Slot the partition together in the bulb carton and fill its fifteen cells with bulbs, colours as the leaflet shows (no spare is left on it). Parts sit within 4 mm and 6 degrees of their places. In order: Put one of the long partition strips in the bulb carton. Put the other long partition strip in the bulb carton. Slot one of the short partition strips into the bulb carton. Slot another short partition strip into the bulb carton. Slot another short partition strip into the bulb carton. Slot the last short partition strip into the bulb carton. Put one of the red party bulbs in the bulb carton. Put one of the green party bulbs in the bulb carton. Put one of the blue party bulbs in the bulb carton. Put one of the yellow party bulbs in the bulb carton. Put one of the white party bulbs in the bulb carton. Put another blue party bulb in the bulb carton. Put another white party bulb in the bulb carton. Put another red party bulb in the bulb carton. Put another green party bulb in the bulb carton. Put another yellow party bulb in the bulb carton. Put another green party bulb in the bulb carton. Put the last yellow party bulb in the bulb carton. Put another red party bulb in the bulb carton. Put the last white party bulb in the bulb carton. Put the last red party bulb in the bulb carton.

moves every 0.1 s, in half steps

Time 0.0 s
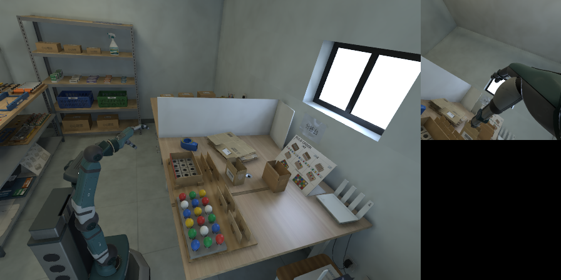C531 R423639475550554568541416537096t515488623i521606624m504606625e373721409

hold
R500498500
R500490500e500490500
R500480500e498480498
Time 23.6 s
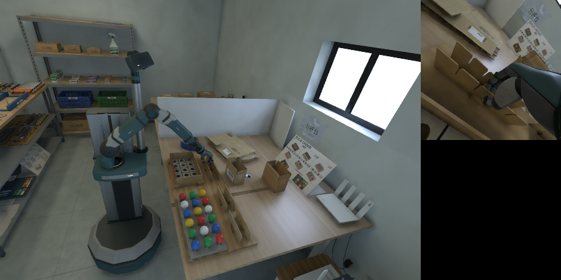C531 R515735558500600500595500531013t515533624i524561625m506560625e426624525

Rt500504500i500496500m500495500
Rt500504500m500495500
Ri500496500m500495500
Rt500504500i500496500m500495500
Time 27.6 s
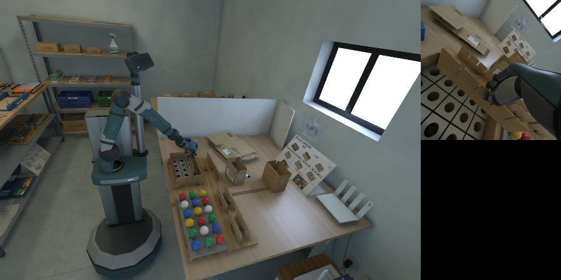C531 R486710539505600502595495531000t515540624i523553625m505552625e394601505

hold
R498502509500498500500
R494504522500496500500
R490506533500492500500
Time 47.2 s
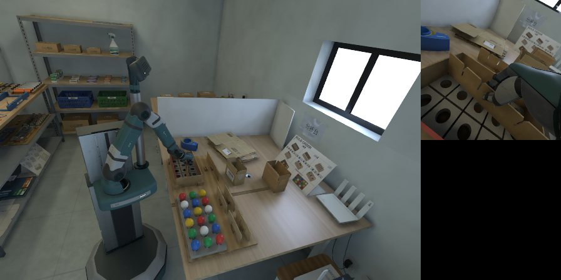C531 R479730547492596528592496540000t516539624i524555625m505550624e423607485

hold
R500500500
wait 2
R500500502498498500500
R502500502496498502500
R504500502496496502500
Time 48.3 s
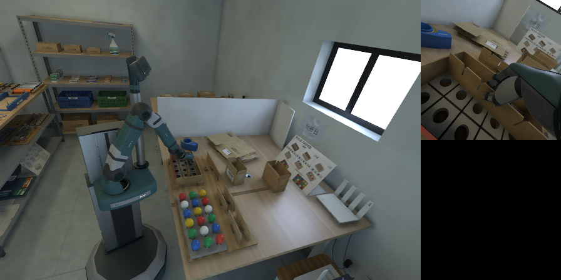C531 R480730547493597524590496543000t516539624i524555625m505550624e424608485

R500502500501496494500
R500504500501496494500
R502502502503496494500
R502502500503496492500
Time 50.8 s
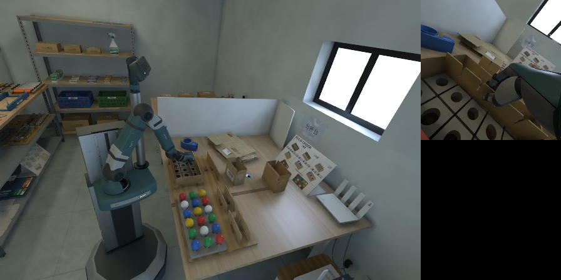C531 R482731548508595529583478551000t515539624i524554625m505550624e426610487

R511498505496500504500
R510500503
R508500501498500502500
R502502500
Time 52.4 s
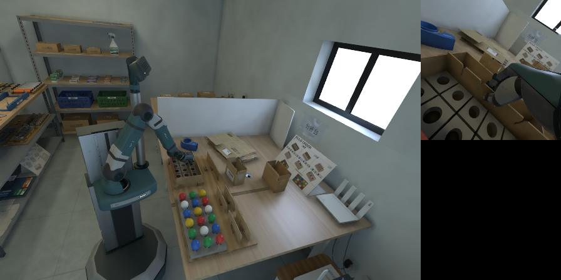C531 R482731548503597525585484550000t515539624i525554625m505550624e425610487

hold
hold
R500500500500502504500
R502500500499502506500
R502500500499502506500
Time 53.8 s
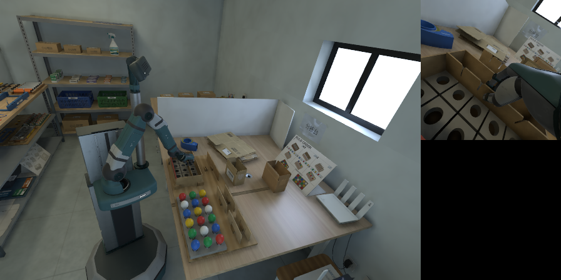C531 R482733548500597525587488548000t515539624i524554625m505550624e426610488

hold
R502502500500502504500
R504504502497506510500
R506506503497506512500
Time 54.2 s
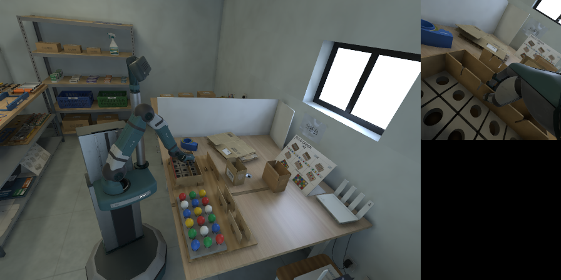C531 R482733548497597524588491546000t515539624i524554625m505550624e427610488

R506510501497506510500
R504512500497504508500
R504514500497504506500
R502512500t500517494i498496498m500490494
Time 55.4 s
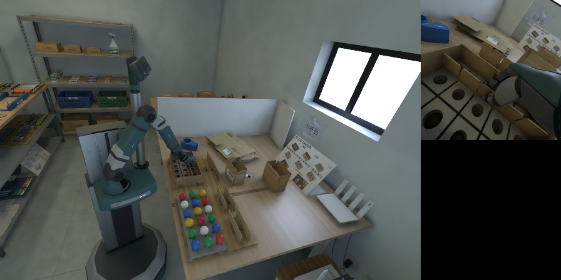C531 R483737548491597522590498543001t515537625i524554624m506551625e429612489

Rt499493499i500510500m500512500
R500498500t500493500i500508501m500513501
R500486500t500496500i500505501m500509501
R500470500m500503501
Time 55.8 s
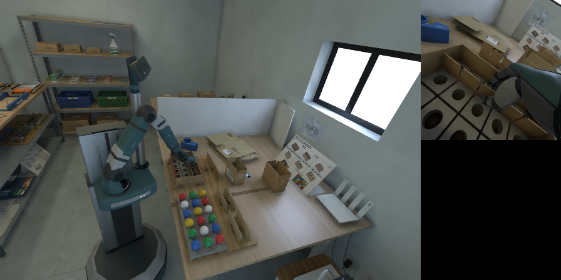C531 R483736548491597522590498543018t515530624i524563625m506564625e428612489

R500448500
R502436502
R515440506500502500500
R535456510500504502500i500501500
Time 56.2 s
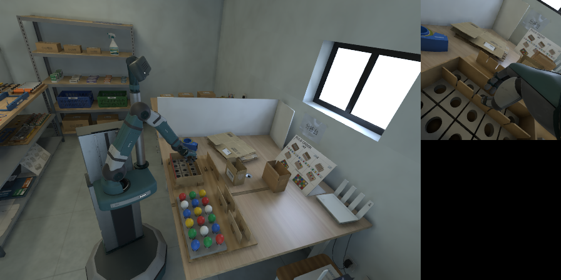C531 R485724549492597523591498542018t515530624i524563625m506563626e423607484

R560476519500506502500
R582490525500508502500
R593498528500508500500
R597502529500508500500
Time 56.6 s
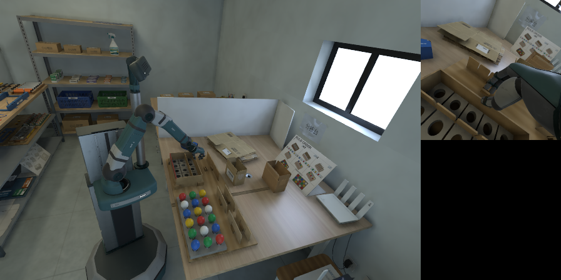C531 R500721554491597522593499538018t515530624i524564625m506563626e429611486

R598504527500508500500
R596506527500508500500
R588516524500506500500
R574524520500506500500
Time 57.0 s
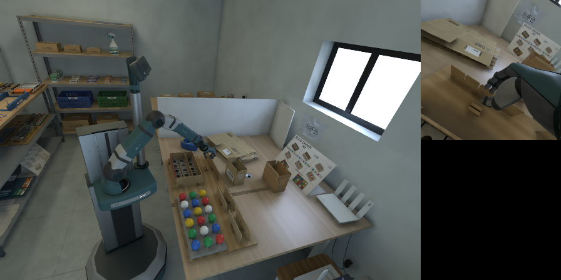C531 R520723560491597522594501533018t515530624i524564625m506563626e441621492

R553526514502504498500
R533522508
R516512504
hold
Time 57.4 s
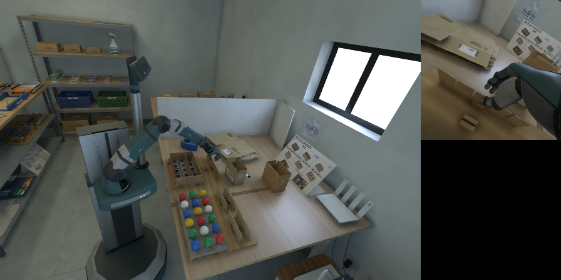C531 R528727562492597523595500531018t515530624i524564625m506563626e446628495

hold
R500498498500500500500
hold
hold
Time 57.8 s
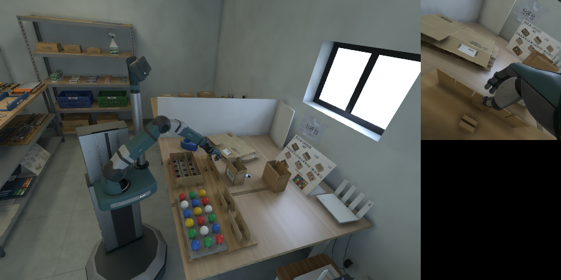C531 R528727562492597523595500531018t515530624i524564625m506563626e446628495

R498514500
R500528502
R500536502
R500532500
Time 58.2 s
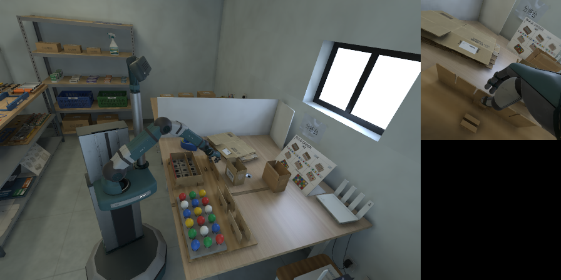C531 R528733562492597523595500531018t515530624i524564625m506563626e448631496

R498520500
hold
hold
Rt500505500i500495500m500494500
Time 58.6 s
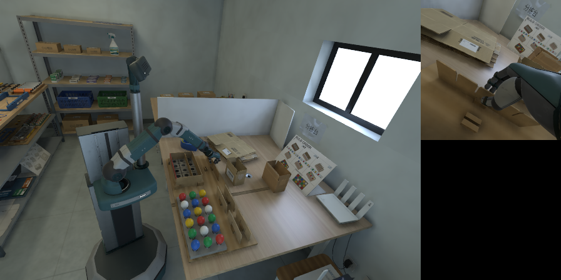C531 R528734563492597523595500531018t515530624i524564625m506563626e448632496

hold
Ri500495500m500494500
Rt500504500i500495500m500494499
Rt500504500i500495500m500494500
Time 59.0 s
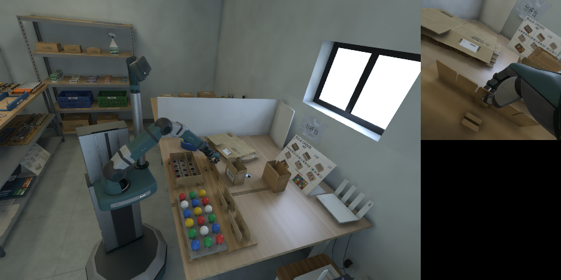C531 R528734562492597523595500531006t515536624i524557626m506555625e448632496

Rt500504500i500495500m500495500
Rt500504500i500494500m500496500
Rt500503499i500498499m500498499
Rt501510496i499496498m500495497
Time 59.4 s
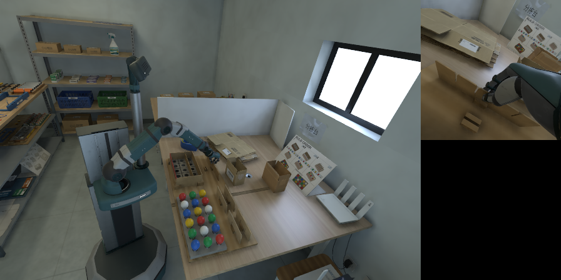C531 R528734562493597523595500531000t515537625i524553626m506553626e448632496

Rt502517493i498494496m500492495
R500496498t502518493
R500484498i498493497m499491495
R500468500
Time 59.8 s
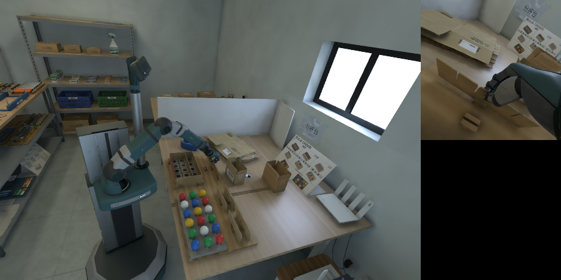C531 R528732562493597523595500531000t516540624i524553625m507553625e448631496

R500444500
R498424500
R489414493500502502500
R476414483500502504500
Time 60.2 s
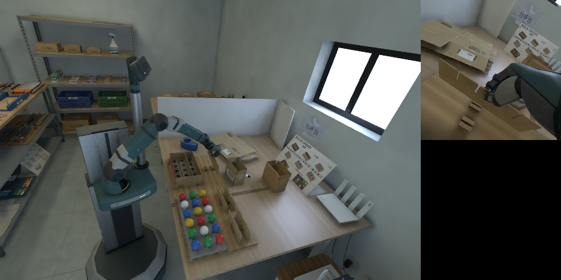C531 R527717561492597523595501530000t516540624i524553625m507552625e443624493

R453432469498502504500
R433454454498500504500
R419478447498500504500
R416494442497502506500
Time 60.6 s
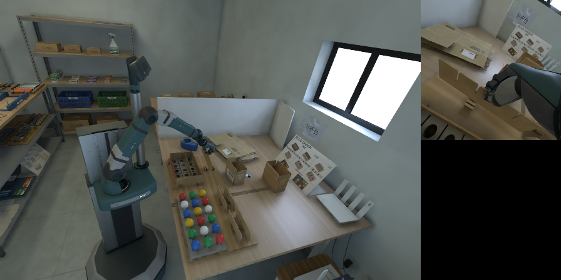C531 R513708552490597522595503530000t516540624i524553625m507552625e432612485

R414502442497502506500
R414504442497502506500
R414504442
R414502442498500504500
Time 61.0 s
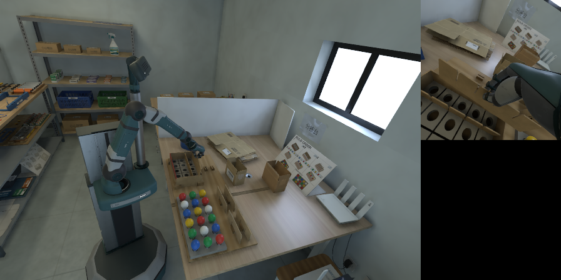C531 R494709539487597522596506529000t516540624i524553625m507552625e420604476

R416502444498500504500
R423502447498500504500
R440502459498500504500
R461502474
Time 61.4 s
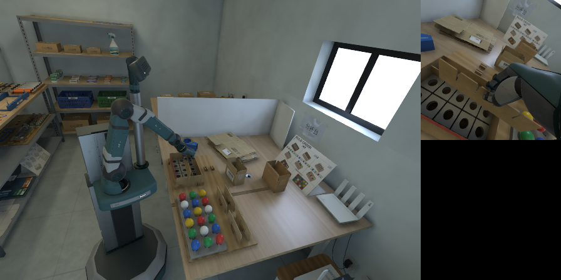C531 R480709529486597521596508528000t516540624i524553625m507552625e408599468

R479502488
hold
hold
hold
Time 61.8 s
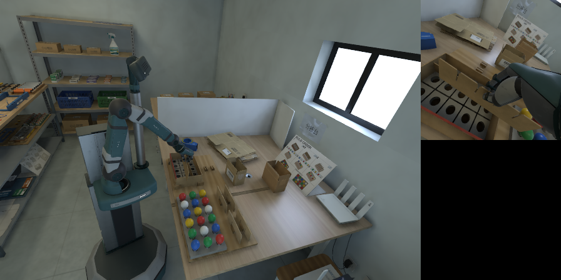C531 R478709528485597521595509528000t516540624i524553625m507552625e407598467

B495500500
B483500500
B469500500
B462500500
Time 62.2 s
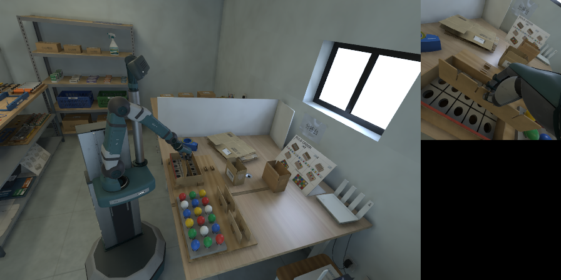C531 R473709536485597521595509529000t516540624i524553625m507552625e403598472

B466500500
B480500500
hold
hold
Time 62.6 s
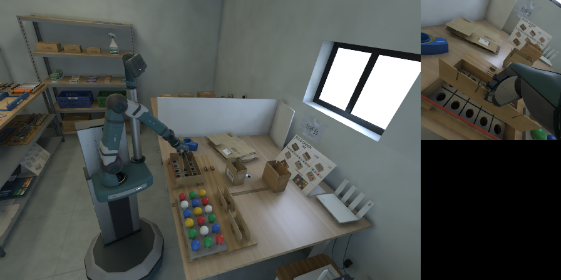C531 R470709542485597521595509529000t516540624i524553625m507552625e398598480

hold
hold
hold
hold
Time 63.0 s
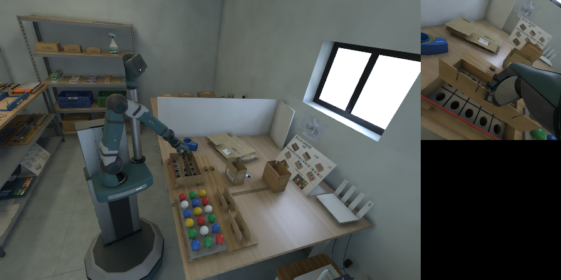C531 R470709542485597521595509529000t516540624i524553625m507552625e398598480

R500504504497502508500
R499510508494506513500
R501512508494506517500t500516494i499493498m499490495
R501510508494506515500
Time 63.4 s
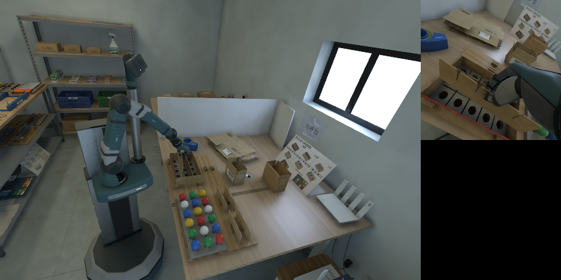C531 R469711543477596518595519525000t516540624i524553625m507552625e401599482

R499506506495504509500
R500502502
R500500500500500500500
hold
hold
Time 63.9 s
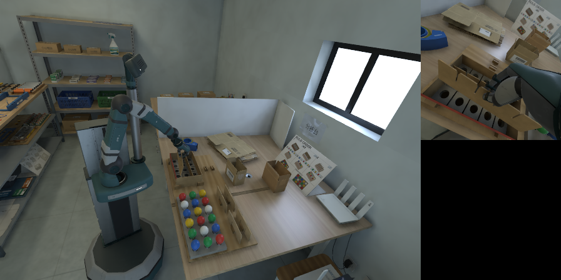C531 R469712543474595517595522523000t516540624i524553625m507552625e402600483

hold
R498500498502502498500
R498504498
R500510500502502498500
R500516500
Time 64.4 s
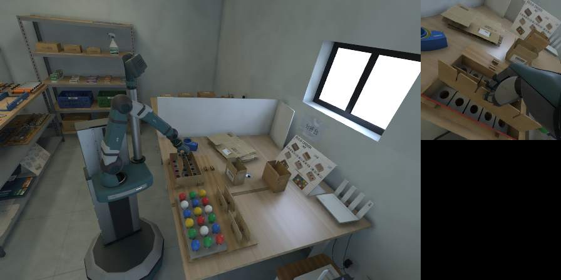C531 R469713543475595519595521522000t516540624i524553625m507552625e402600483

R500520500
R500526500500500498500
R500530500
R500532500500500498500
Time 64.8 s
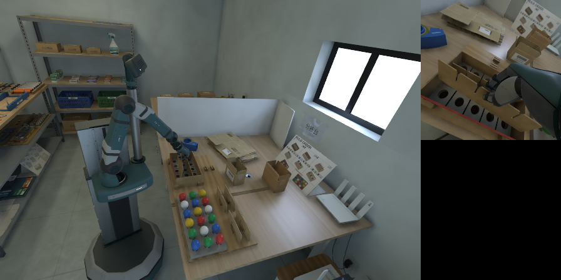C531 R469718543476595519595520523000t516540624i524553625m507552625e405601486

R500532500502498496500
R498532498503498494500
R498528498503498494500
R500520500503498494500
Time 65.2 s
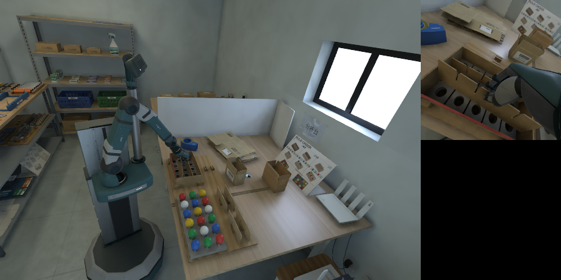C531 R469725543479596520596516524000t516540624i524553625m507552625e409603488

R500514500500496496500
R500510500500498496500
hold
R500502500
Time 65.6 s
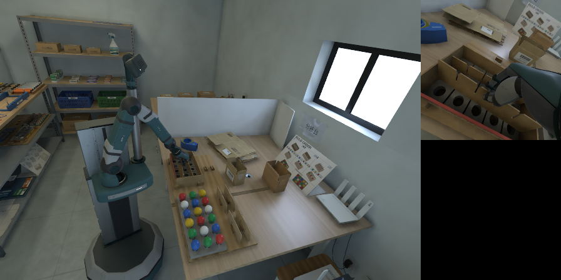C531 R469727543481596521596514526000t516540624i524553625m507552625e410603489

hold
Rt501516493i498494497
hold
hold
R498500498500496496500
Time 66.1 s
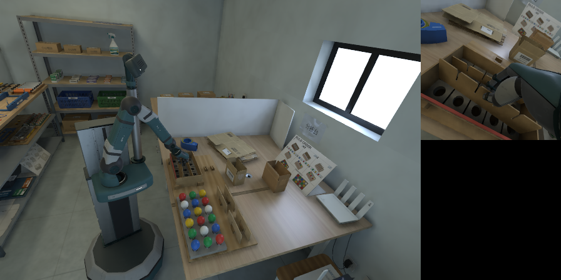C531 R470727543481596521596514526000t516540623i524553625m507552625e410603489

R498500498503494490500
R498502500503494488500
R500504500503494490500
R500504500503496490500
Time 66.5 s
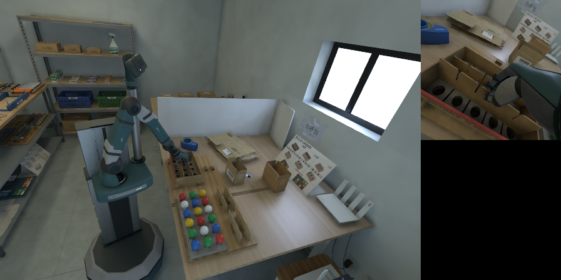C531 R470728543487597522595506530000t516540623i524554625m507552625e410603489

R500502500503496490500
R500500500503496492500
R500500500503496492500
R500502500503496490500
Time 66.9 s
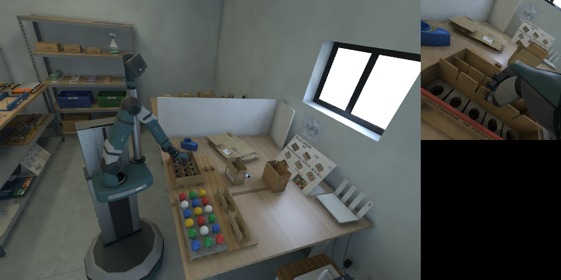C531 R470728543492597524594500533000t516540623i524554625m507552625e410603490

R498502500503496490500
R496502500503496492500
R498502500503498492500
R498504500
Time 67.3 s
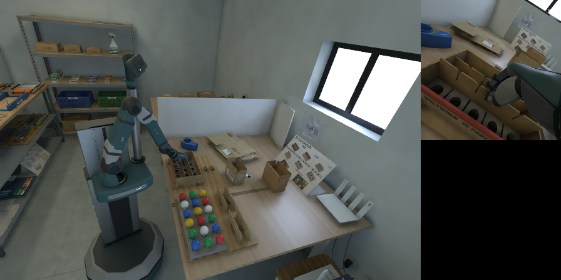C531 R470728543498597526593493535000t516540623i524554625m507552625e411604490

R496506498502500498500
R496506498
R498508500
R498508500t501515495m498489494
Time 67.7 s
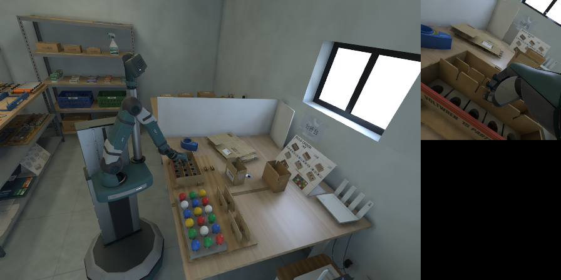C531 R470728543499596527593491535000t516540623i524554625m507552625e411604490

hold
hold
hold
R500502498500500500500m499490495
R500498500
